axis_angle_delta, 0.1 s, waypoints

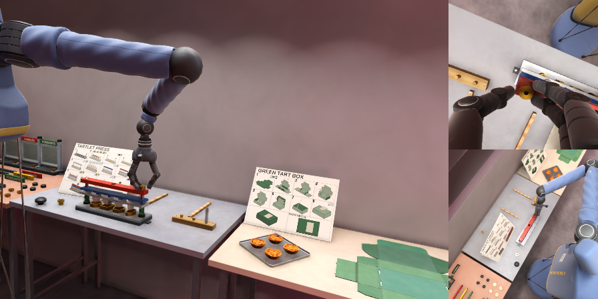R 434 -528 981, 0 0 -100, -15 99 0, 30, tips 0 -27 176, 15 26 178, -15 25 178. Base. Camera -900 -1172 1419, 96 20 -17, 22 -97 7

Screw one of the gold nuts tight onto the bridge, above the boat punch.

position: 0.3 0.1 0.0; rotation: 0.01 0.00 1.00 33.4; gripper: 3.0; thumb: 0.0 0.1 0.0; index: 0.0 0.0 0.0; middle: 0.0 -0.2 0.0
base: 0.0 0.0 0.0
